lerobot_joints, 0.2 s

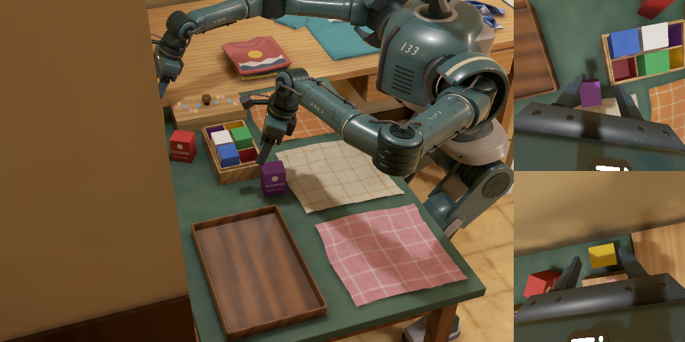R joints 92 32 -87 56 -103 69 -155, 702 -265 111, 47 0 -88, 3 -100 1, 69. L joints 98 35 -90 106 83 -78 48, 493 81 112, 30 -16 -94, -41 -91 2, 62. Torso joints 263. Base. Camera 834 1271 1062, -20 -75 -63, -96 29 -3
{"right_j1.pos": 92.2, "right_j2.pos": 31.5, "right_j3.pos": -86.7, "right_j4.pos": 56.4, "right_j5.pos": -102.9, "right_j6.pos": 69.2, "right_j7.pos": -154.9, "right_grip.pos": 62, "left_j1.pos": 97.7, "left_j2.pos": 34.9, "left_j3.pos": -90.5, "left_j4.pos": 105.6, "left_j5.pos": 83.3, "left_j6.pos": -77.8, "left_j7.pos": 47.9, "left_grip.pos": 56, "t1.pos": 263.1, "forward.pos": 0.0, "left.pos": 0.0, "turn_left.pos": 0.0}

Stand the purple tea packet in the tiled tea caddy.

{"right_j1.pos": 92.2, "right_j2.pos": 31.5, "right_j3.pos": -86.8, "right_j4.pos": 56.4, "right_j5.pos": -102.9, "right_j6.pos": 69.2, "right_j7.pos": -154.9, "right_grip.pos": 62, "left_j1.pos": 98.4, "left_j2.pos": 35.0, "left_j3.pos": -91.0, "left_j4.pos": 107.6, "left_j5.pos": 82.1, "left_j6.pos": -80.5, "left_j7.pos": 57.3, "left_grip.pos": 56, "t1.pos": 263.1, "forward.pos": -0.2, "left.pos": 0.1, "turn_left.pos": 0.0}
